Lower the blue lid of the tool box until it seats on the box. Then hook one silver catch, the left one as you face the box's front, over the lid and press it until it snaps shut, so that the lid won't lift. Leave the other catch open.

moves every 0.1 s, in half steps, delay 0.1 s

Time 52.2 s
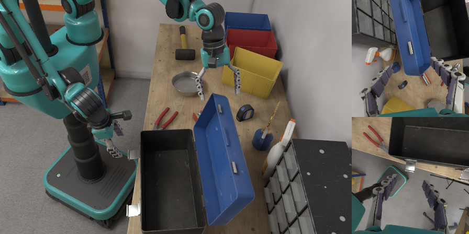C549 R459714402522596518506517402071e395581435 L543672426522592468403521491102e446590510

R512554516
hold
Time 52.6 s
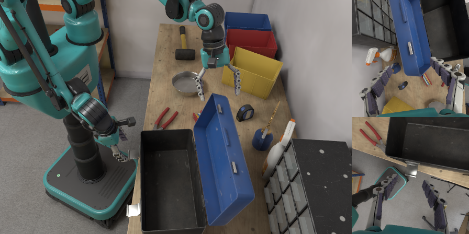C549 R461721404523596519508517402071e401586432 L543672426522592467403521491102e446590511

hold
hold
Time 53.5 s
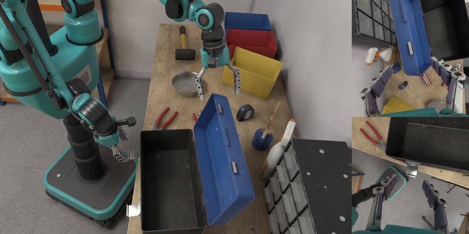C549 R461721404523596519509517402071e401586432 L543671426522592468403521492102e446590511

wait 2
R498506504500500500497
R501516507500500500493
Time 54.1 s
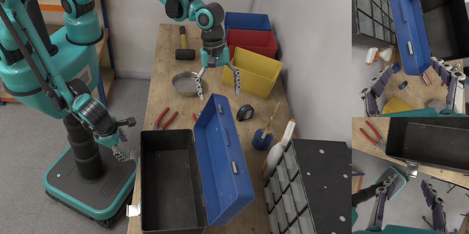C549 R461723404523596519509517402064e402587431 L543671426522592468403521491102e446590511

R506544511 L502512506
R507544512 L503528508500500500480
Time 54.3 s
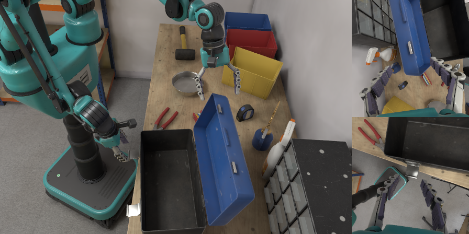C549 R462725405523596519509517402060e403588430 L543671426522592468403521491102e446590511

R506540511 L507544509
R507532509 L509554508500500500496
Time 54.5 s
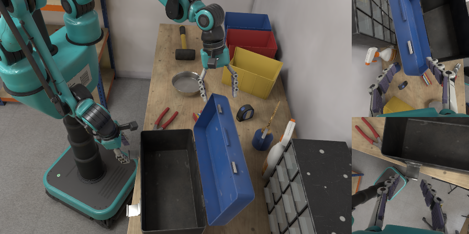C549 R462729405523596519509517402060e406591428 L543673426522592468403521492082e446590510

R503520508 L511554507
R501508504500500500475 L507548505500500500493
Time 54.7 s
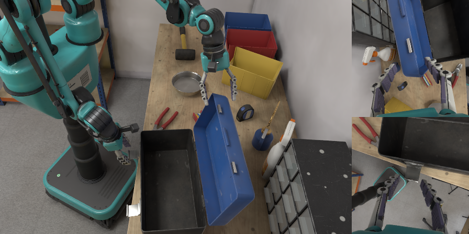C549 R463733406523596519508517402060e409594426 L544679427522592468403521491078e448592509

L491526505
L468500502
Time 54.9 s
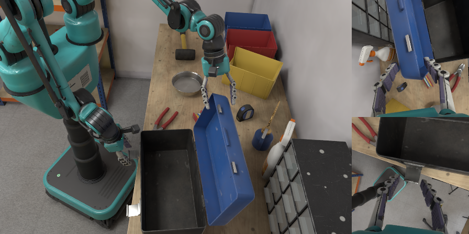C549 R463734406523596519508517402059e409594426 L545682427522592468403521491070e449593509

L439478500500500497500
R498496504500500500491 L412468496
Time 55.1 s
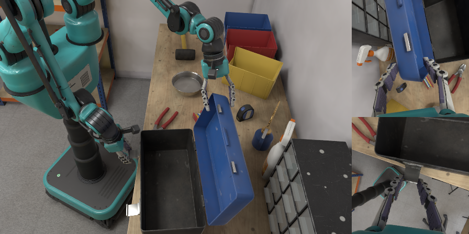C549 R463734406523596519509517402040e409594426 L544683427523592467403521491071e448592509

L390466493500500497500
L376468489
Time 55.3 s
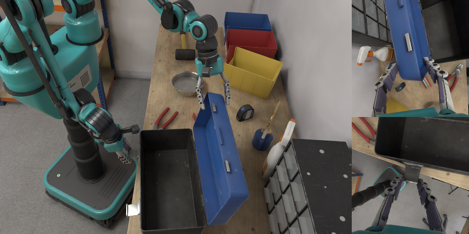C549 R463734406522596519509517402040e410594426 L539681427524591467403522491071e444589511

L369478489502500499500
L366490489500500497504
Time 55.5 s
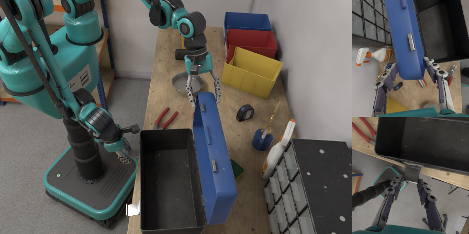C549 R463734406522596519509517402040e410594426 L527678426525591468403523491070e435582513

L369514489501500494500
L376536492501502489509
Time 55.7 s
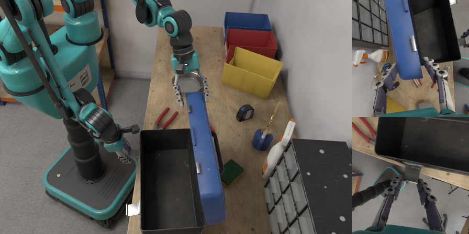C549 R463734406522596519509517402040e410594426 L519677425526591468403524491072e432581514

L386562491502502483500
L395578494503502478509
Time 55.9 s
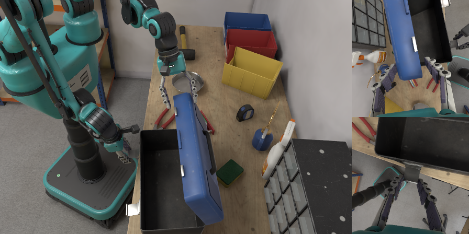C549 R463734406522596519509517402040e410594426 L509679424528590468404527491081e427578516

L408592494503500472500
L419598495502500468509
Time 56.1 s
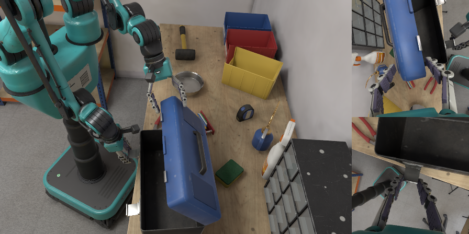C549 R463734406522596519508517402040e410594426 L498687423535588468406534492090e423578513

L438600496504500466500
L452596497504500469506
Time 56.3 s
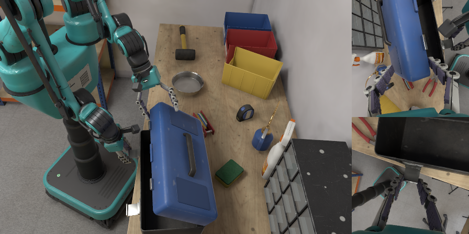C549 R463734406522596519508517402040e410594426 L492696422543585469410543492100e423580508

L468584498503500475500
L476570499503500478505
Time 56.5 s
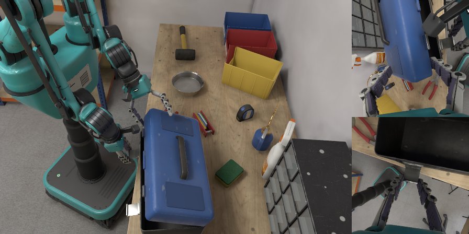C549 R463734406523596519508517402040e410594426 L489702422549582470413550492106e423582505

L484556500502500483500
L486542501502500486504
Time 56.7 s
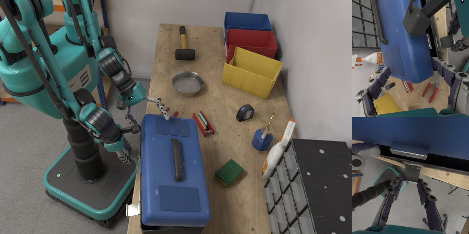C549 R463734406523596519508517402040e410594426 L487708421555578470417555492111e424586498

L487530503501500489500
L485520504501500492500
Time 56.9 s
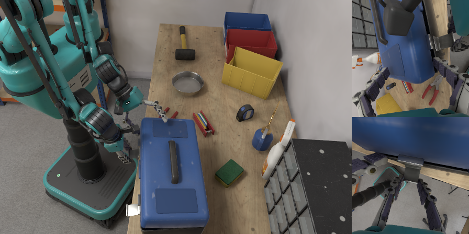C549 R463734406523596519508517402040e410594426 L486712421559576470420559493116e424589494

L481504508
L473490511501500502481
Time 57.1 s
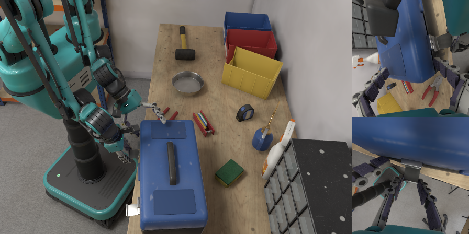C549 R463734406523596519508517402040e410594426 L485715421561574470422562493115e424591491

L466466515500500510500
L458446515499500518460
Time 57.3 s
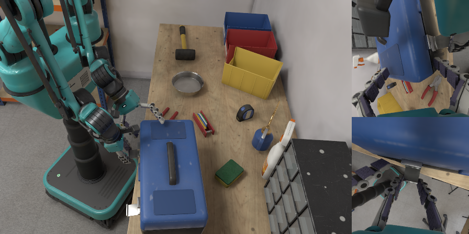C549 R463734406523596519508517402040e410594426 L483715421561573471422562493116e423591491

L459430512498500527460
L462424510496500534460
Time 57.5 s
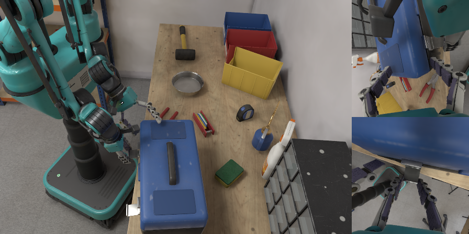C549 R463734406523596519508517402040e410594426 L480711422558576471420559493093e421588495

L479434506496500537460
L497452500495500535460
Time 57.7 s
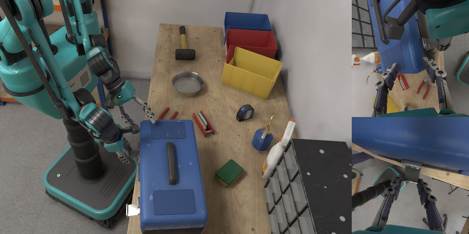C549 R463734406523596519508517402040e410594426 L477704423550582471414550493049e418580505

L516476498495500529464
L525494496497500525500
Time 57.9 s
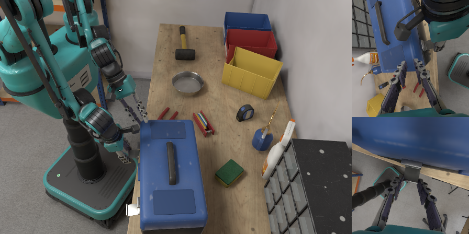C549 R463734406523596518508517402040e410594426 L476701423541586470409541492017e419579509

L525508496497500518500
L519518498499500511500
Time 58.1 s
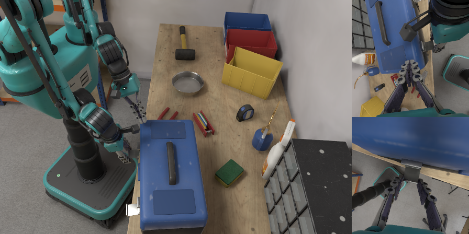C549 R463734406523596518508517402040e410594426 L478701423537588469407536492000e420579509

L510522500
L502524503500500503500
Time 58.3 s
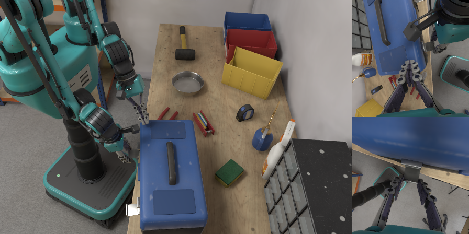C549 R463734406522596519508517402040e410594426 L480702422533589469406532492000e422580508

L500524503
L498524504
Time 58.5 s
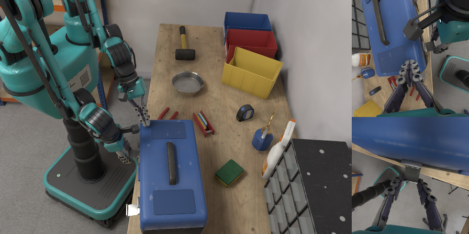C549 R463734406523596519508517402040e410594426 L480704422532589469405531492000e423581507

L500524503
L500526503
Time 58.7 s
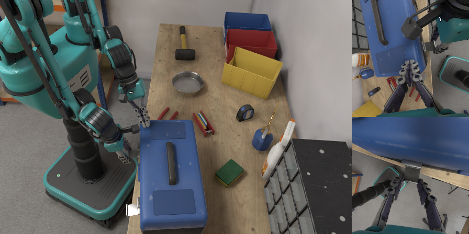C549 R463734406523596518508517402040e410594426 L480705422532589468405531492000e423582506

L502526503
hold
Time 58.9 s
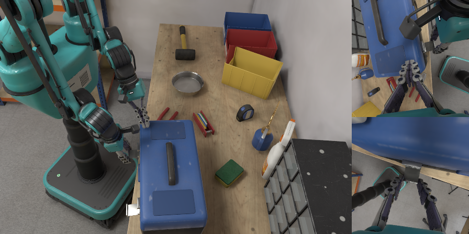C549 R463734406523596518508517402040e410595426 L480706422532589468405531492000e424582505

hold
hold
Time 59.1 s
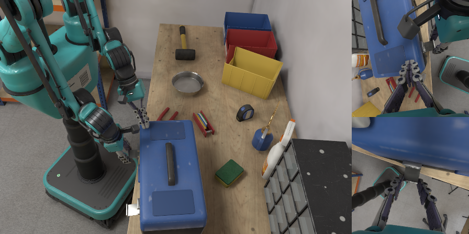C549 R463734406523596518508517402040e410595426 L480707422532589468405531492000e424582505

R495488504500496500506
R492478503
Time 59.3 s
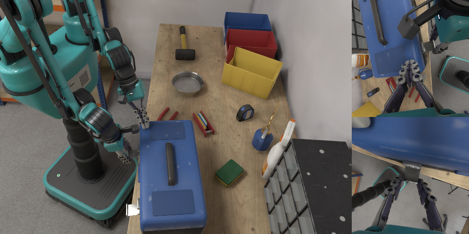C549 R463734406523596518508517402040e410595426 L480707422532589468405531492000e424582505

R494466505
R497456505502496499500
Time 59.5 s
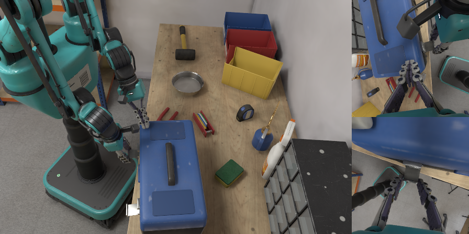C549 R463732406522596518508516402041e409593427 L480707422532589468405531492000e424582505

R505452506
R513452507
